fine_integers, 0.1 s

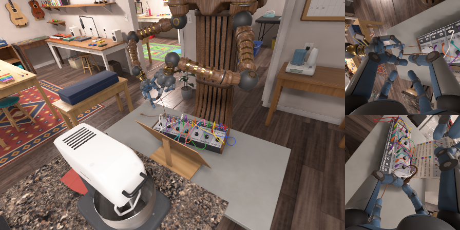R 550 -162 201, 23 79 -57, 96 -28 0, 3, tips 0 -11 163, 115 0 177, 0 12 163, -115 0 177. L 574 -84 322, -17 -55 -82, -52 76 -40, 52, tips 0 36 178, 35 0 179, 0 -36 179, -36 0 179. Base. Camera 1362 641 879, -62 -51 -59, -58 81 -9
54995,-16210,20093,-19053,-14299,-9904,326,0,-1059,16277,11545,6,17704,-10,1227,16312,-11505,-12,17701,57362,-8417,32169,6757,-26459,7310,5228,0,3616,17845,3534,-26,17863,-3,-3571,17889,-3599,3,17894,0,0,0

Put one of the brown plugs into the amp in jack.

55065,-16202,20116,-19061,-14310,-9897,0,0,1234,13978,11554,6,17697,-11,-2272,12416,-11515,-11,17693,56681,-10470,29102,6750,-26491,7380,5213,0,3626,17845,3500,1,17895,25,-3625,17913,-3668,-67,17897,-3,4,-3
